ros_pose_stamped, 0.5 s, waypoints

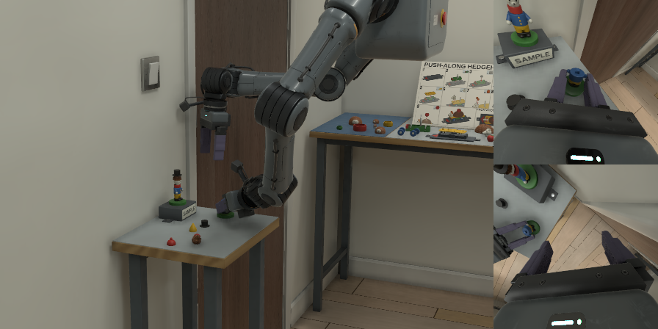R 527 26 149, 5 6 -100, 73 -68 0, 94. L 425 142 30, 73 -53 -42, -59 -81 1, 35. Camera -435 2007 633, 38 -89 -23, -92 -40 0
right_pose: {position: {x: 0.5267, y: 0.0257, z: 0.1492}, orientation: {x: -0.915, y: -0.401, z: -0.035, w: 0.015}}
right_gripper: {position: 0.0940}
left_pose: {position: {x: 0.4250, y: 0.1416, z: 0.0303}, orientation: {x: 0.803, y: -0.258, z: 0.510, w: 0.168}}
left_gripper: {position: 0.0348}

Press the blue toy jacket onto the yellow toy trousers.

right_pose: {position: {x: 0.5267, y: 0.0255, z: 0.1493}, orientation: {x: -0.915, y: -0.401, z: -0.035, w: 0.016}}
left_pose: {position: {x: 0.4254, y: 0.1417, z: 0.0329}, orientation: {x: 0.801, y: -0.255, z: 0.515, w: 0.167}}
left_gripper: {position: 0.0250}
